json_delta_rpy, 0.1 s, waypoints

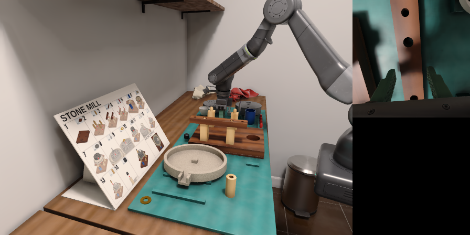R 605 -154 843, 0 1 -100, 24 -97 -1, 50. Camera 206 862 1258, 52 -78 -35, -84 -55 -2

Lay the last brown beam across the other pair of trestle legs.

{"arm": {"position": {"x": 0.0, "y": 0.0, "z": -12.0}, "rotation": {"roll": -0.5, "pitch": -0.3, "yaw": 0.7}}}
